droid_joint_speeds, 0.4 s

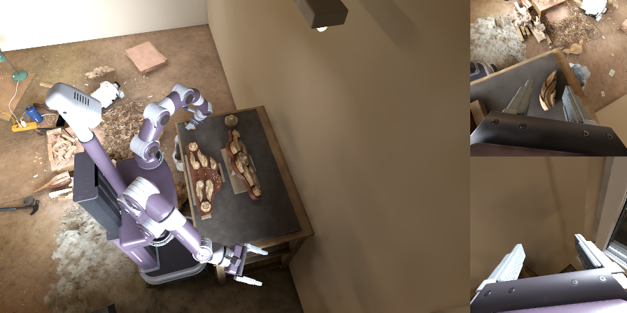R joints 48 -18 36 116 -51 -27 -135, 413 -464 1197, 82 -39 -41, -47 -87 -11, 94. L joints 38 44 36 74 -46 46 -35, 294 522 852, -44 32 -84, 58 82 1, 56. Torso joints 737. Base. Camera 252 -675 2302, 15 52 -84, 97 -25 1

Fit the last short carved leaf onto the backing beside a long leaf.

[0.00, 0.00, 0.00, 0.00, 0.00, 0.00, 0.00, 0.00, 0.01, 0.08, 0.01, -0.05, -0.03, -0.03, 0.03, 0.41, 0.000, 0.000, 0.000, 0.000]
